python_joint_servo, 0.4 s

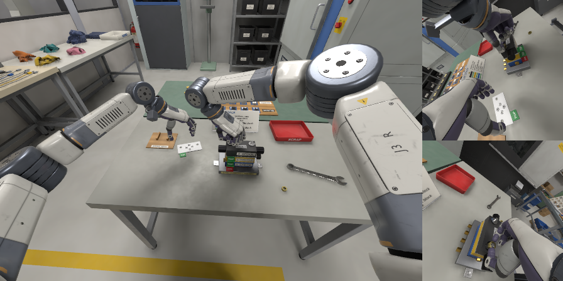R joints 109 5 -120 73 108 -106 164, 557 -95 123, -1 0 -100, -27 -96 0, 6, tips 17 32 106, 18 62 108, 6 44 74, -10 40 66, -21 39 60. L joints 73 33 -64 80 91 -71 -30, 622 94 111, 0 0 -100, -33 94 0, 70, tips 15 -4 125, 21 -90 126, 4 -90 125, -12 -90 122, -27 -91 109. Torso joints 555. Base. Head -2 43. Camera 133 -4 532, 73 -3 -68, -4 -100 0
right.servo_j([1.899, 0.091, -2.092, 1.272, 1.879, -1.857, 2.855])
right.gripper.move(0.006)
right.move_thumb(0.017, 0.032, 0.106)
right.move_index(0.018, 0.062, 0.108)
right.move_middle(0.006, 0.044, 0.074)
right.move_ring(-0.010, 0.040, 0.066)
right.move_little(-0.021, 0.039, 0.060)
left.servo_j([1.279, 0.567, -1.122, 1.390, 1.582, -1.234, -0.519])
left.gripper.move(0.070)
left.move_thumb(0.015, -0.004, 0.125)
left.move_index(0.021, -0.090, 0.126)
left.move_middle(0.004, -0.090, 0.125)
left.move_ring(-0.012, -0.090, 0.122)
left.move_little(-0.027, -0.091, 0.109)
torso.move(0.555)
base.move(0.000, 0.000, 0.000)
head.move(-0.043, 0.749)

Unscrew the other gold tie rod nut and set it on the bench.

right.servo_j([1.947, 0.147, -2.094, 1.465, 1.705, -1.741, 2.629])
right.gripper.move(0.000)
right.move_thumb(0.019, 0.043, 0.100)
right.move_index(0.020, 0.048, 0.100)
right.move_middle(0.006, 0.044, 0.071)
right.move_ring(-0.010, 0.040, 0.063)
right.move_little(-0.020, 0.039, 0.057)
left.servo_j([1.278, 0.566, -1.122, 1.387, 1.582, -1.234, -0.520])
left.move_thumb(0.015, -0.004, 0.124)
left.move_little(-0.027, -0.092, 0.108)
